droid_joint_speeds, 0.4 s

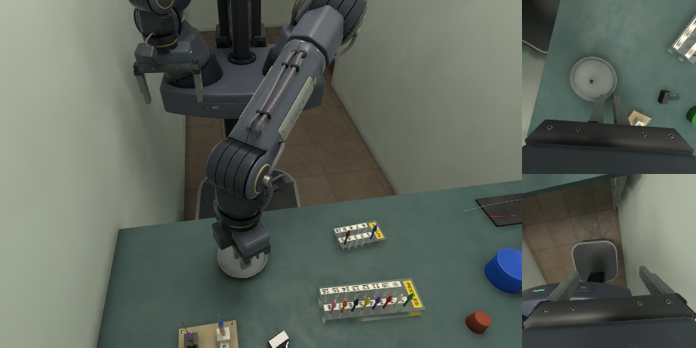R joints 88 -57 79 139 44 59 -39, 260 -165 187, 0 0 -100, 0 -100 0, 110. L joints -15 76 12 46 -33 67 -29, 625 -18 68, 2 -2 -100, 89 46 1, 14. Torso joints 552. Camera 936 -3 599, -70 5 -71, 7 100 0

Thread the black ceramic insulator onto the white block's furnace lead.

[0.00, 0.00, 0.00, 0.00, 0.00, 0.00, 0.00, 0.00, -0.25, 0.34, -0.18, -0.41, -0.07, 0.66, 0.05, 0.87, 0.000]
